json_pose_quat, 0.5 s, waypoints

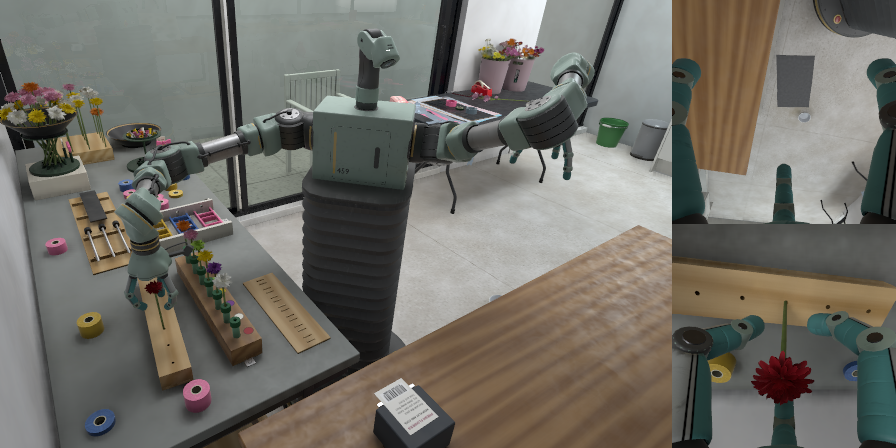R 543 -404 138, 0 0 -100, 96 26 0, 45, tips 0 -28 146, 27 16 146, -27 16 146. L 48 502 406, 0 0 -100, 0 -100 0, 142, tips 0 82 147, 71 -41 147, -71 -41 147. Base. Camera 1271 154 858, -85 -15 -51, -20 98 4
{"right": {"position": [0.543, -0.404, 0.138], "rotation": [0.000, -0.607, -0.795, 0.001], "gripper": 0.045, "thumb": [0.000, -0.028, 0.146], "index": [0.027, 0.016, 0.146], "middle": [-0.027, 0.016, 0.146]}, "left": {"position": [0.048, 0.502, 0.406], "rotation": [0.000, 1.000, 0.000, -0.001], "gripper": 0.142, "thumb": [0.000, 0.082, 0.147], "index": [0.071, -0.041, 0.147], "middle": [-0.071, -0.041, 0.147]}, "base": [0.000, 0.000, 0.000]}

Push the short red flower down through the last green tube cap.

{"right": {"position": [0.543, -0.404, 0.131], "rotation": [-0.001, -0.607, -0.795, 0.000], "gripper": 0.029, "thumb": [0.000, -0.019, 0.146], "index": [0.020, 0.012, 0.146], "middle": [-0.020, 0.011, 0.146]}, "left": {"position": [0.047, 0.503, 0.406]}}
